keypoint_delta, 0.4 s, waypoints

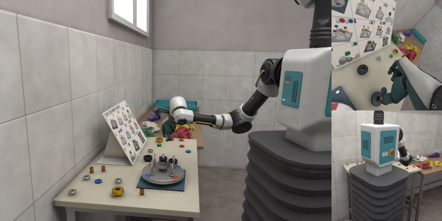R 9 404 1236, -7 100 -3, -26 1 97, 25, tips 16 18 111, 17 73 107, 6 43 74, -10 40 66, -21 39 59. Base. Camera 1379, 0 20 98, 100 -2 0

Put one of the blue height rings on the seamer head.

R562523606460499509505499518t500500495i499503500m500500500r500500500l500500500
